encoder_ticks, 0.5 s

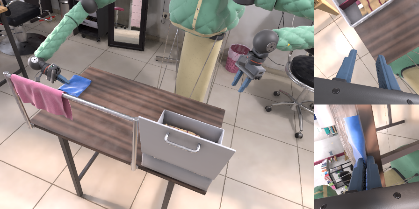R joints 45 48 -66 59 137 -87 -25, 756 -400 769, -26 89 -37, 11 -36 -93, 4. L joints 84 96 -91 138 82 -73 14, 487 457 1071, 17 -9 -98, -49 -87 0, 36. Torso joints 780. Camera 1330 587 1653, -62 -38 -69, -60 80 10
2559,2593,1299,2719,3610,1053,1759,4,3000,3137,1007,3619,2977,1214,2207,36,780

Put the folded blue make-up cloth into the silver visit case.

2563,2604,1297,2739,3598,1066,1771,6,3000,3137,1008,3619,2977,1214,2207,36,780
